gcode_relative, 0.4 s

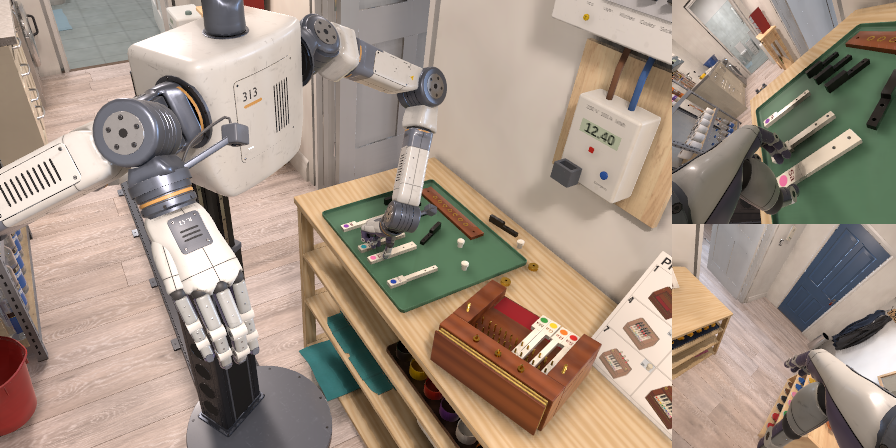R 390 -410 577, 0 0 -100, 94 -34 0, 96, tips 15 -12 123, 21 106 124, 4 106 125, -13 107 122, -28 104 102. L 199 358 41, -2 2 -100, 87 -50 -3, 36, tips 15 -21 124, 24 -72 126, 7 -72 126, -10 -40 66, -21 -39 59. Base. Camera 741 -711 1056, -43 66 -61, 84 55 0

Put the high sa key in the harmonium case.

T2 G91 G1 X0.5 Y0.1 Z-17.8
